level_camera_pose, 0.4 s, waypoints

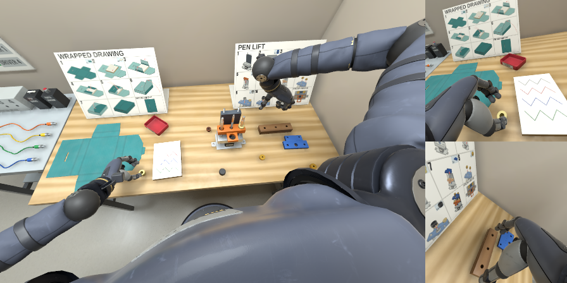R 266 503 456, 0 100 0, 100 0 4, 93, tips 15 -7 124, 23 101 125, 7 101 125, -10 40 66, -21 39 59. L -299 573 197, 34 91 26, 47 8 -88, 36, tips 15 -21 124, 24 -72 125, 6 -72 125, -10 -40 67, -21 -39 60. Base. Head -21 61. Camera 641, 0 87 49, 100 0 0
R566626364500600500600500504093t500500500i500500500m500500500r500500500l500500500 L425643299534591526547508412036t500500500i500500500m500500500r500500500l500500500 B500500500 E500500

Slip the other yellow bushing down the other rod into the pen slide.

R567627364500600500600500503093t500500499i500500499 L425653300534590526547508412036
